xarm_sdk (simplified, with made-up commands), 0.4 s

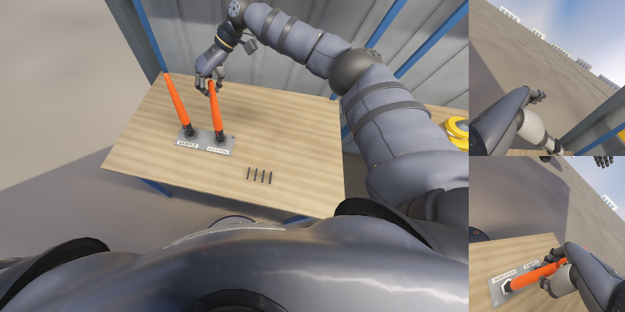R 571 1 336, 0 0 -100, -29 96 0, 16, tips 16 33 123, 23 65 125, 7 64 124, -10 40 61, -21 39 55. L 423 455 610, 93 -15 -34, -17 -98 -3, 96, tips 15 12 123, 21 -106 124, 4 -106 125, -13 -107 122, -28 -104 102. Base. Head -8 64. Camera 112 -9 747, 44 -6 -90, -14 -99 0
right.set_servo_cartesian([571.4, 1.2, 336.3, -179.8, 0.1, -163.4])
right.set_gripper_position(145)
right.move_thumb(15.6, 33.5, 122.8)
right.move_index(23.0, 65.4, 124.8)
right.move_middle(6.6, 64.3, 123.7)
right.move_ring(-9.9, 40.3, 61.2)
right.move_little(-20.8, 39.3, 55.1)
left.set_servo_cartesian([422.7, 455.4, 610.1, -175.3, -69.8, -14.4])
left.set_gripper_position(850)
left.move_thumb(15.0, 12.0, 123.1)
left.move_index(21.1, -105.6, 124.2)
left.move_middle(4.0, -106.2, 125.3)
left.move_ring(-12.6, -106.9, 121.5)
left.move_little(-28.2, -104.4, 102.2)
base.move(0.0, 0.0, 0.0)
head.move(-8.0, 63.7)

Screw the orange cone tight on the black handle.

right.set_servo_cartesian([571.6, 1.1, 337.2, -179.8, 0.2, -163.5])
right.set_gripper_position(8)
right.move_thumb(15.6, 42.4, 120.8)
right.move_index(22.9, 58.6, 123.4)
right.move_middle(6.0, 60.9, 123.3)
right.move_ring(-9.9, 40.8, 58.3)
right.move_little(-20.6, 39.7, 52.3)
left.set_servo_cartesian([422.7, 455.5, 610.0, -175.3, -69.8, -14.4])
